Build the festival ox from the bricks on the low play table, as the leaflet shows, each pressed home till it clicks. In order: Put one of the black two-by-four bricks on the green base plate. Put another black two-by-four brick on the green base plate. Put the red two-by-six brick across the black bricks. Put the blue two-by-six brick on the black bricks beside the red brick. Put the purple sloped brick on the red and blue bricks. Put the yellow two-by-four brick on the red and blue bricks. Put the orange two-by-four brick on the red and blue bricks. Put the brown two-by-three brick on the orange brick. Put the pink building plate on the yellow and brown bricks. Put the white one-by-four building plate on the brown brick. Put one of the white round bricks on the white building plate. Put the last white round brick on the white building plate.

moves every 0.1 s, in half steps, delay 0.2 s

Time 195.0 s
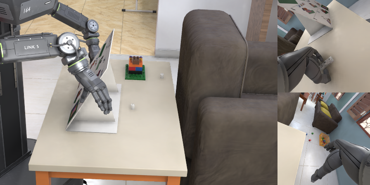C527 R473668562500600500588500452081t513490603i518589604m503590605r489590602l476588586e381620547 L456728762500600500458500591015t514480590i514441591m506464562r492466556l482467550e393643762

Li500504500
Lt500499500i500504500
Lt500498500i500504501
Lt500498500i500504501
Lt500497501i500504501
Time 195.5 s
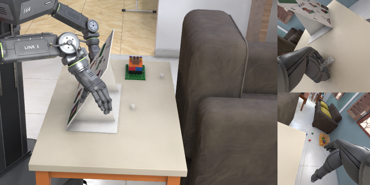C527 R473668562500600500588500452081t513490603i518589604m503590605r489590602l476588586e381620547 L456729762500600500458500591007t515475590i515448591m506464562r492466556l482467550e393643762

Lt500500499i500501500r500500499
Lt500497498i500503498m500500498r500500497l500499498
Li501503498m500500497l501500498
Lt501495499i501504499l501500498
Lm500500497r500500498l501500498
Lr500500498
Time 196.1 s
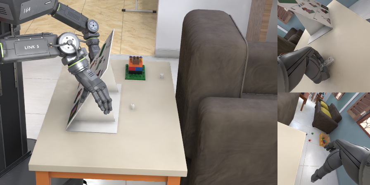C527 R473668562500600500588500452081t513490603i518589604m503590605r489590602l476588586e381620547 L456729762500600500458500591005t514474590i515449590m506463560r492466553l482467548e393643762

Lm500500497r500500498l500500498
Lr500500498l500500498
hold
L497500500m500500498r499500498l500499498
L497494500
L500486500
L503480500500502500500t500495498i500505498m500499498r500499499l500499499
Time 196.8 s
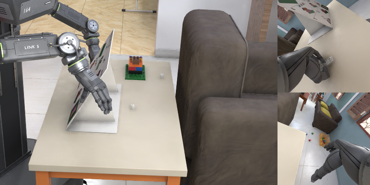C527 R473668562500600500588500452081t513490603i518589604m503590605r489590602l476588586e381620547 L456729762500600500458500591005t515474590i516449591m506463555r492466550l482467544e393643762

L508474499
L515472497500504500500
L528466494500506500500
L543458492500510500500r500499499
L566448489500516500500
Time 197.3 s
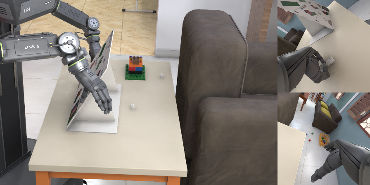C527 R473667562500600500588500452081t513490603i518589604m503590605r489590602l476588586e381620547 L457725762500600500459500591005t515473590i515449592m506462553r492465548l482465543e392641764

L590438486500522500500
L611432482497528500500
L624432478497530500500
L634434476500532500500e633482550
L637438475500534500500e648468550
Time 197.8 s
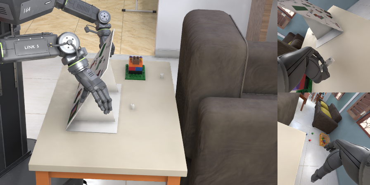C527 R473667562500600500588500452081t513490603i518589604m503590605r489590602l476588586e381620547 L470715760500600500470500595005t515473590i515449592m506462552r492464547l482465543e402639770

L632448474500532500500e656452543
L622462478500528500500e651446531
L598478485500522500500e628454515
L570494490501516498500e597474502
L543502494501510498500
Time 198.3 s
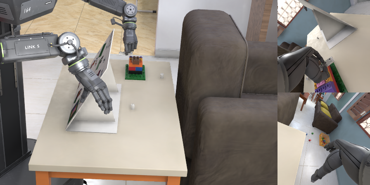C527 R474667562500600500588500452081t513490603i518589604m503590605r489590602l476588586e381620547 L497704755499600500492500600005t515473590i515449592m506462552r492464547l482465543e430633779

hold
hold
hold
hold
hold
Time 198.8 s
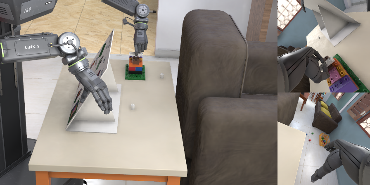C527 R473668562500600500588500452081t513490603i518589604m503590605r489590602l476588586e381620547 L506704753499600500499500600005t515473590i515449592m506462552r492464547l482465543e443630779

hold
hold
L497498500
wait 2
L498508499500498500500
L500518497500496500500i501506497
L500520497
L500516497
L498510499
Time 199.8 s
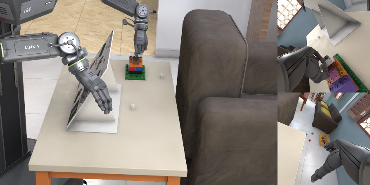C527 R473668562500600500588500452081t513490603i518589604m503590605r489590602l476588586e381620547 L507705753499600500498500600005t515473590i515449592m506462552r492464547l482465543e443630779

hold
hold
hold
L497500500t500497499i500503499
L497498500t500499500i500500501
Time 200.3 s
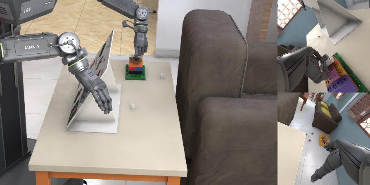C527 R473668562500600500588500452081t513490603i518589604m503590605r489590602l476588586e381620547 L507707753499600500497500600006t514474590i515450591m506462552r492464547l482465543e443632778

L497496500t500501500i500499500
L497494500t500502500i500498500
L497490500t500503500i500497499
L497484500500502497500t500503500i500497500
L496480502500504497500i499496500m500501503r500500501l500500501
L496482502500504497500m500500505r500501503l500501503
L496486502m500500506r500503504l501502504
Lm500500505r500501505l500501504
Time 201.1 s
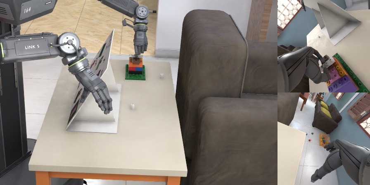C527 R473668562500600500588500452081t513490603i518589604m503590605r489590602l476588586e381620547 L506705753500600500498500600012t514478590i515445591m506463553r492464547l482465543e442631779

Li500499500m500500504
Lm499500503r500499503l500500502
Lr500500502
Lr500500502l500500501
Lt500497500i500502500m500500501l500500502
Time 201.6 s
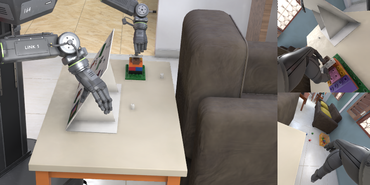C527 R473668562500600500588500452081t513490603i518589604m503590605r489590602l476588586e381620547 L506703753500600500499500600013t514478590i514443591m505463562r492466554l482467549e442630779

Lt500495500i500504500
Li500505500
Li500505500
Li500505500
Lt500499500i500505500
Lt500498500i500505500
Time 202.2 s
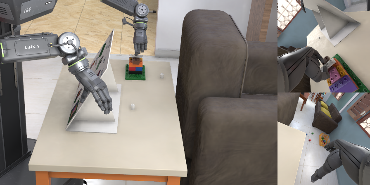C527 R473668562500600500588500452081t513490603i518589604m503590605r489590602l476588586e381620547 L506703753500600500499500600005t514473590i515448592m505463562r492466555l482467550e442630779

Lt500498500i500505500
Lt500497500i501505500
Lt500496500i501505500
Lt500496500
Lt500496500
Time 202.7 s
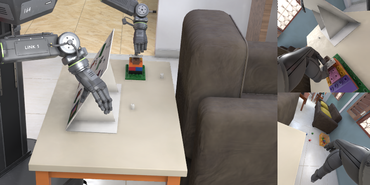C527 R473668562500600500588500452081t513490603i518589604m503590605r489590602l476588586e381620547 L506703753500600500499500600000t514471591i516455592m505463562r492466555l482467550e442630779

L498500499t500496500
Lt500495499i500501499
Lt500498498i500503497l501500499
Lt501498498m500500498r500500498l501500498
Li501504498m500500497
L500504500r500500497l500500498
